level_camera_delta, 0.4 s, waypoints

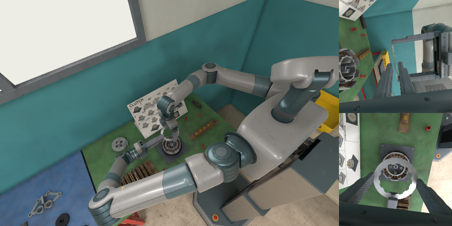R -61 829 482, -1 100 0, 54 0 -84, 109. L -109 838 451, 84 0 54, 0 -100 0, 16. Base. Camera 1065, -6 80 60, 100 8 0

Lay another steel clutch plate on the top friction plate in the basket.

R500500500500500500490 L480500486 B500500500
